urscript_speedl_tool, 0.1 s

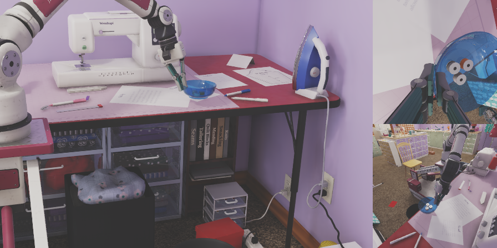R 3 534 1801, 34 94 -7, 92 -34 -19, 3. Camera 1366, 1 35 94, 100 -3 0

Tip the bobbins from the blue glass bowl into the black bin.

speedl(in_tool([-0.152, 0.091, -0.080, 0.01, -0.14, 0.35]), a=5)
rq_move(255)
